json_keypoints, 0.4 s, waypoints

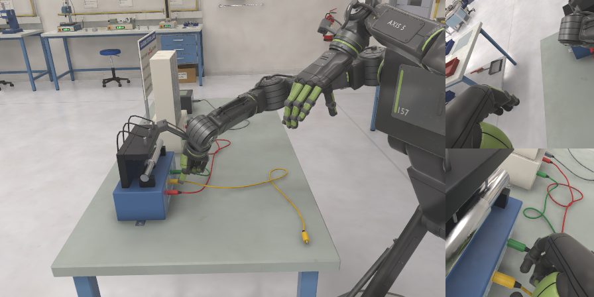R 641 -311 934, 35 -8 -93, -45 -89 -10, 15, tips 17 26 106, 17 68 108, 6 44 74, -10 40 64, -21 39 59. L 427 -11 1188, 0 0 -100, -100 0 0, 96, tips 15 12 123, 21 -106 124, 4 -106 125, -13 -107 122, -28 -104 102. Base. Camera 885 579 1446, -36 -84 -41, -91 40 -3
{"right": {"points": [599.1, -301.9, 1046.1, 648.6, -295.9, 935.6, 632.8, -326.5, 932.3], "thumb": [17.0, 26.0, 106.4], "index": [17.5, 67.6, 107.9], "middle": [6.5, 43.7, 74.1], "ring": [-10.1, 40.0, 64.5], "little": [-21.4, 38.9, 58.7]}, "left": {"points": [427.4, -10.9, 1308.0, 369.0, -10.9, 1188.1, 485.0, -10.8, 1187.8], "thumb": [15.0, 12.0, 123.1], "index": [21.1, -105.6, 124.2], "middle": [4.0, -106.2, 125.3], "ring": [-12.6, -106.9, 121.5], "little": [-28.1, -104.4, 102.2]}, "base": [0.0, 0.0, 0.000]}

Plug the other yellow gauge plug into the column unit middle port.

{"right": {"points": [520.0, -237.6, 1045.3, 566.6, -210.5, 936.7, 566.6, -245.2, 933.7], "thumb": [17.1, 25.9, 106.4], "index": [17.7, 68.0, 108.0], "middle": [6.5, 43.7, 74.4], "ring": [-10.2, 40.0, 66.0], "little": [-21.0, 39.6, 58.6]}, "left": {"points": [426.9, -11.5, 1308.1, 368.6, -11.4, 1188.2, 484.6, -11.2, 1188.0]}, "base": [0.2, -0.1, 0.000]}
